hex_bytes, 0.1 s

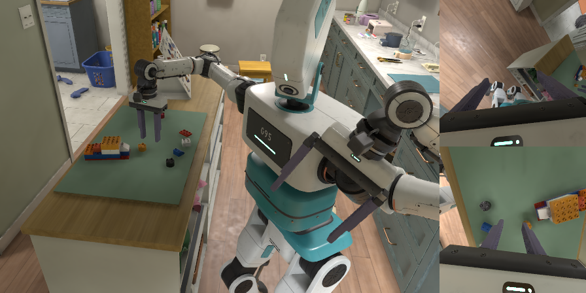R -229 673 1117, 0 100 0, -94 0 35, 49. L 182 448 496, -43 90 7, -73 -39 56, 128. Base. Camera 770, 2 53 84, 100 -4 0

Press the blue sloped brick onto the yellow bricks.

7737388498087F58EB9D7800800800800800800000800800800
